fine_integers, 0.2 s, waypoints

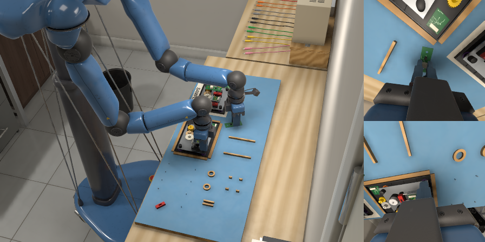R 448 -80 58, 0 1 -100, 1 -100 -1, 0. L 532 116 33, 0 -1 -100, -45 89 -1, 13. Base. Camera 821 -1246 1400, -26 67 -70, 95 30 -7
44848,-7981,5848,-31364,-126,10,0,53244,11612,3336,-7275,30537,-141,1306,0,0,0

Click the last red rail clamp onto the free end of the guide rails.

44526,-8957,6828,-31353,852,11,4000,53196,11595,4224,-8270,30281,-140,898,7,-9,0
